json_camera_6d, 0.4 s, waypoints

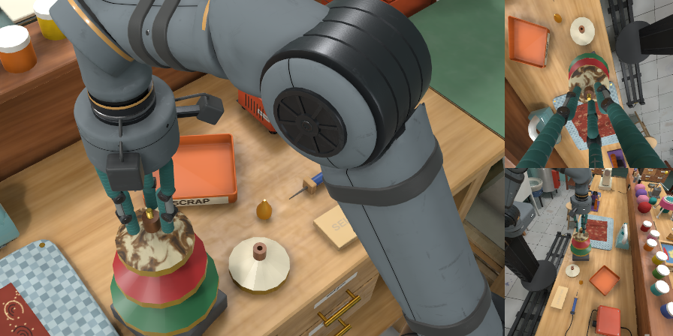R -128 60 745, 0 63 78, 89 35 -28, 33. Camera 890, 1 -63 -78
{"arm": {"position": [-0.128, 0.060, 0.745], "rotation": [0.447, -0.693, 0.565, 0.894, 0.349, -0.280], "gripper": 0.033}}

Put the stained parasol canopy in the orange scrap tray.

{"arm": {"position": [-0.128, 0.065, 0.751], "rotation": [0.448, -0.692, 0.566, 0.894, 0.352, -0.277], "gripper": 0.033}}
